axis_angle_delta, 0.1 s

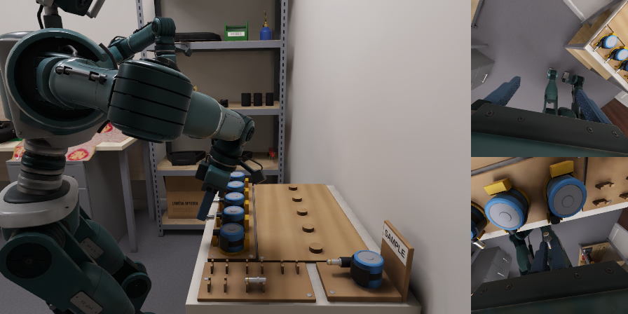R 288 -275 69, -34 16 -93, -42 -91 0, 9. L 331 217 301, 0 0 -100, 0 -100 0, 110. Base. Camera 104 -907 387, 37 89 -28, 92 -39 -2

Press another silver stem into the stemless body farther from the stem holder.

right position: 1.0 4.3 -1.0; rotation: 0.90 -0.35 -0.24 0.3; gripper: 0.0
left position: 0.0 0.0 0.0
base: 0.0 0.0 0.0
